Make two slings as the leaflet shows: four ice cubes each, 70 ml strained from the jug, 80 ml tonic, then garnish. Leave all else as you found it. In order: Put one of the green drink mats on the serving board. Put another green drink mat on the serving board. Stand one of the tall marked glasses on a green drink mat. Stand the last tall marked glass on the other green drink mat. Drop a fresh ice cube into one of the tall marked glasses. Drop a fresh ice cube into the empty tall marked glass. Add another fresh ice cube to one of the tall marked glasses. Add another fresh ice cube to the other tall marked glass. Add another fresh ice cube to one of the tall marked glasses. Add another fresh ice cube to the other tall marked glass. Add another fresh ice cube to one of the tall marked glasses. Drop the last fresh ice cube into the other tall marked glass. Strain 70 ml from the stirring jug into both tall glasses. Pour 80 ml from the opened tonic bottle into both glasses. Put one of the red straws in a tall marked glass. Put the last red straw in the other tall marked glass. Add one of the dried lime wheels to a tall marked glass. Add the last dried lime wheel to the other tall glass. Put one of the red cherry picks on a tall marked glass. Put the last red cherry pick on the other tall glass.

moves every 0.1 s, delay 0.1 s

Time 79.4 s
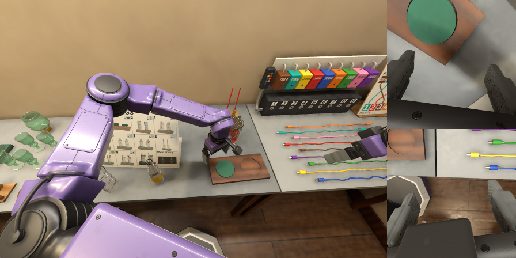C551 R619605307493597525596500526094e632553209 L524644329503600494417499445094e444559324 E520551

L442449509494484499500
L438458507494485499500
L432472505494484499500e431503472
L427484502495484499500e428511465
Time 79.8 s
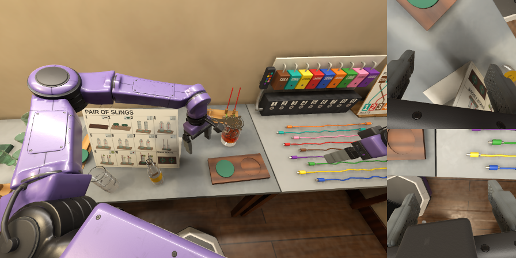C551 R619605307493597525596500526094e632553209 L504626332507599489428497430094e421552319 E520551

L422494500496484499500
L420499498496484499500
L420502498496484498500
L420503497496484498500
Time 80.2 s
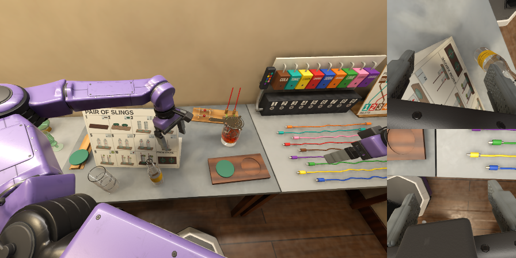C551 R619605307493597525596500526094e632553209 L479622333512598486443495418094e397557305 E520551

L419503497496484499500
L419503498496484499500
L420503498496484499500
L420504498496484499500
